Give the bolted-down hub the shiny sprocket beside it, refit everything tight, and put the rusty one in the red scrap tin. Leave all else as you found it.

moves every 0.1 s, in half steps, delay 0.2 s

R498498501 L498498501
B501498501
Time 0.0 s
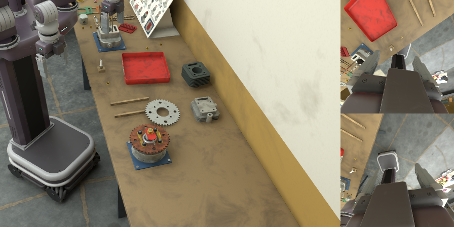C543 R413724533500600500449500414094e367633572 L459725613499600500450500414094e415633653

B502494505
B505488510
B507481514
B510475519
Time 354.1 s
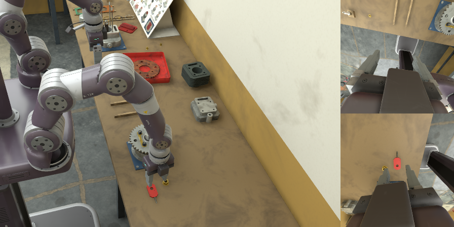C543 R513780449500600501408500460046e483660445 L447725555500600500532500405094e395630528

R496538500499508498500
R496514500
hold
hold
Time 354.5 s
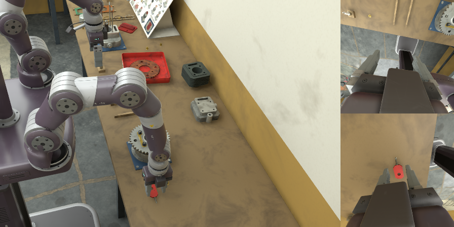C543 R513790449500600500405500468046e488668446 L447725555500600500532500405094e395630528

hold
hold
R495510512
R490522525
R489528530
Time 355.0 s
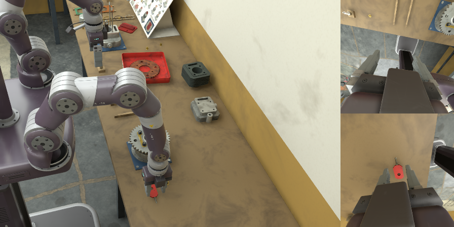C543 R512791450500600500405500468046e488668447 L447725555500600501532500405094e396630528

R489530530502498499500
R492526520
R496520506
R498510501
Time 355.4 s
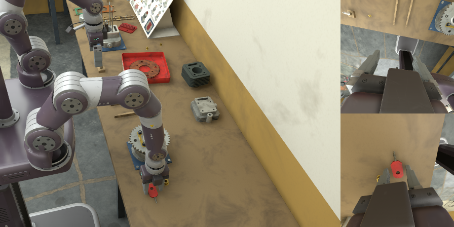C543 R510797456500600501406500467046e490674451 L447725555500600500532500405094e396630528

hold
hold
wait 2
R499498498500500500460
R499498498500500500460
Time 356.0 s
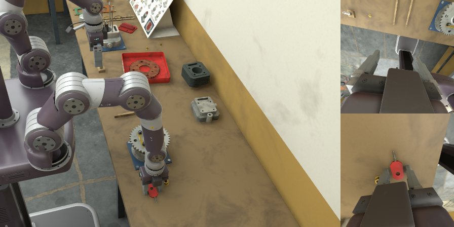C543 R510799456500600501405501467046e490675452 L447725555500600500532500405094e396630528

R497500499500500500460
R497500499500500500490
R497500499500500500490
R498500501500500500490
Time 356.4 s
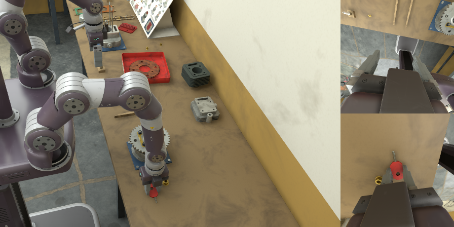C543 R510799456500600501405501467031e490675451 L447725555500600500532500405094e396630528

hold
hold
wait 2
R497478499
R499454498
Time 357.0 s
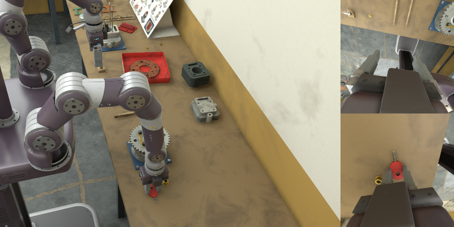C543 R510799456500600501405501467031e490675452 L447725555500600500532500405094e396630528

R499422498
R497396499
R497384499
R498384505
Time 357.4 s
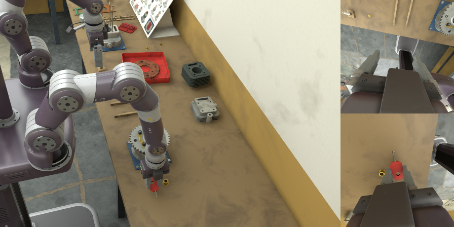C543 R510780456501600501406501467031e483662450 L447725555500600500532500405094e396630528

R496398527
R494418555
R493452587
R490484608500502500500
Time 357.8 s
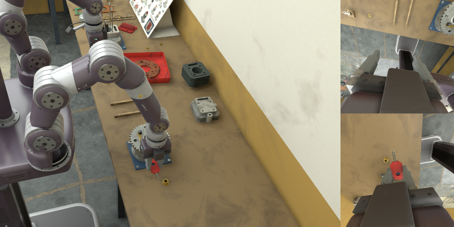C543 R509760464501600501405501467031e470647451 L447725555500600501532501405094e396630528

R490498617502502499500
R488500618
R489500611503502501500
R488504596
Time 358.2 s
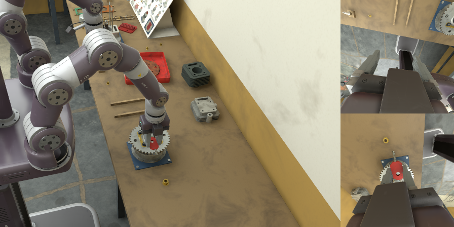C543 R507759486501600500405501468031e468649463 L447725555500600501532501405094e396630528

R493518562
R497528529
R497520508
R498506501502500499500
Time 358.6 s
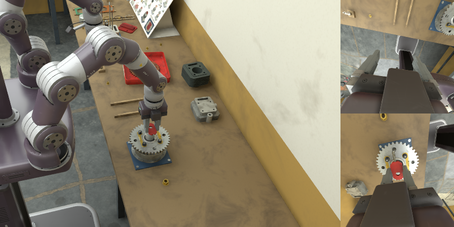C543 R506763500500600501405500469031e470654472 L447725555500600500532500405094e395630528

hold
hold
R499498498
hold
